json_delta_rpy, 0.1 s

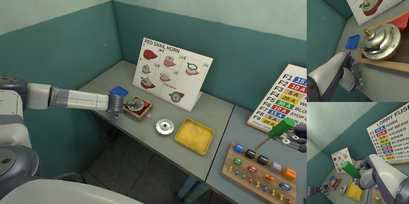R 475 -220 261, 8 95 -31, 100 -8 0, 11, tips 15 28 124, 15 64 125, 7 45 63, -10 43 56, -22 42 51. L 484 417 7, -12 17 -98, -81 -58 0, 5, tips 17 -33 106, 18 -62 108, 6 -44 73, -10 -40 66, -21 -39 59. Base. Head 24 48. Camera 122 32 645, 61 27 -74, 41 -91 0

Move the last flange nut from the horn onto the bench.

{"right": {"grip": 0.00}, "left": {"position": {"x": -0.1, "y": -0.3, "z": 14.6}, "middle": {"middle_x": 0.0, "middle_y": 0.8, "middle_z": 1.1}}}
